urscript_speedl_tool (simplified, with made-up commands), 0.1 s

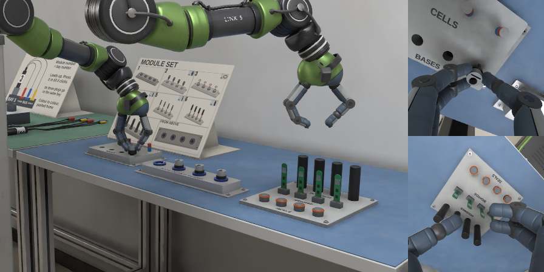R 235 205 1149, 0 100 0, -100 0 -4, 32, tips 0 -25 129, 12 24 131, -12 24 131. L -191 338 1551, 0 100 0, 95 0 -30, 11, tips 0 15 145, 12 -14 147, -12 -14 147. Base. Camera 388, 0 20 98, 100 -2 0

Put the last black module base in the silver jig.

right: speedl(in_tool([0.000, 0.000, 0.000, 0.00, 0.00, 0.00]), a=5)
right: rq_move(189)
right: set_thumb([0.000, 0.000, 0.000])
right: set_index([0.000, 0.000, 0.000])
right: set_middle([0.000, 0.000, 0.000])
left: speedl(in_tool([-0.004, 0.006, -0.093, 0.00, 0.00, 0.00]), a=5)
left: rq_move(255)
left: set_thumb([0.000, 0.000, 0.000])
left: set_index([0.000, 0.000, 0.000])
left: set_middle([0.000, 0.000, 0.000])
set_base([0.000, 0.000, 0.00])
